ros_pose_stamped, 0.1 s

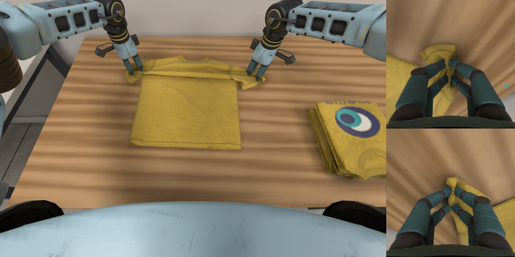R 605 -236 24, 9 -1 -100, -79 60 -8, 0, tips 19 -5 132, 19 12 133, -19 9 133, -19 -7 133. L 631 226 25, 9 -1 -100, 86 50 7, 0, tips 19 4 132, 19 -11 132, -19 -9 133, -19 7 132. Base. Head 0 62. Camera 119 0 494, 47 0 -88, 0 -100 0
right_pose: {position: {x: 0.6050, y: -0.2364, z: 0.0235}, orientation: {x: -0.445, y: 0.895, z: -0.025, w: 0.037}}
right_gripper: {position: 0.0000}
right_thumb: {thumb_x: 0.0192, thumb_y: -0.0047, thumb_z: 0.1320}
right_index: {index_x: 0.0186, index_y: 0.0115, index_z: 0.1327}
right_middle: {middle_x: -0.0186, middle_y: 0.0086, middle_z: 0.1326}
right_ring: {ring_x: -0.0186, ring_y: -0.0070, ring_z: 0.1327}
left_pose: {position: {x: 0.6308, y: 0.2262, z: 0.0245}, orientation: {x: 0.501, y: 0.864, z: 0.017, w: 0.043}}
left_gripper: {position: 0.0000}
left_thumb: {thumb_x: 0.0190, thumb_y: 0.0043, thumb_z: 0.1318}
left_index: {index_x: 0.0186, index_y: -0.0114, index_z: 0.1325}
left_middle: {middle_x: -0.0186, middle_y: -0.0093, middle_z: 0.1326}
left_ring: {ring_x: -0.0186, ring_y: 0.0068, ring_z: 0.1322}
base: {forward: 0.0000, left: 0.0000, turn_left: 0.000}
head: {pan: 0.001, tilt: 1.082}

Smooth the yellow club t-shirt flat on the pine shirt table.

right_pose: {position: {x: 0.6049, y: -0.2369, z: 0.0238}, orientation: {x: -0.444, y: 0.895, z: -0.027, w: 0.034}}
right_thumb: {thumb_x: 0.0182, thumb_y: -0.0177, thumb_z: 0.1300}
right_index: {index_x: 0.0186, index_y: 0.0155, index_z: 0.1287}
right_middle: {middle_x: -0.0186, middle_y: 0.0156, middle_z: 0.1286}
right_ring: {ring_x: -0.0186, ring_y: -0.0155, ring_z: 0.1286}
left_pose: {position: {x: 0.6295, y: 0.2267, z: 0.0246}, orientation: {x: 0.501, y: 0.864, z: 0.020, w: 0.040}}
left_thumb: {thumb_x: 0.0190, thumb_y: 0.0174, thumb_z: 0.1298}
left_index: {index_x: 0.0186, index_y: -0.0154, index_z: 0.1285}
left_middle: {middle_x: -0.0186, middle_y: -0.0153, middle_z: 0.1286}
left_ring: {ring_x: -0.0186, ring_y: 0.0159, ring_z: 0.1287}
base: {forward: -0.0001, left: 0.0000, turn_left: 0.000}
